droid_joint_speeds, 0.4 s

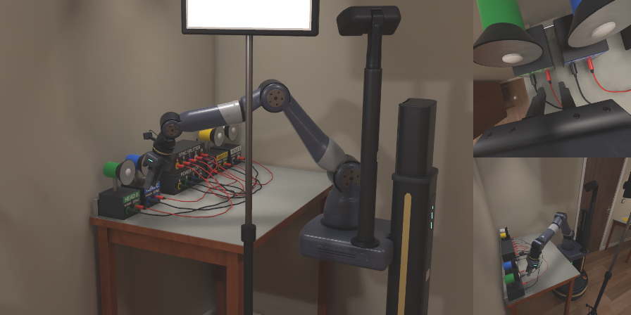R joints -34 48 52 -14 61 38, 623 327 910, 39 1 -92, 2 -100 0, 29. Torso joints 382. Base. Camera -654 2156 1563, 45 -86 -25, -89 -46 0

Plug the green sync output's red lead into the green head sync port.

[-0.07, -0.51, 0.41, -0.01, 0.11, 0.04, 0.74, 0.000, 0.000, 0.000, 0.000]
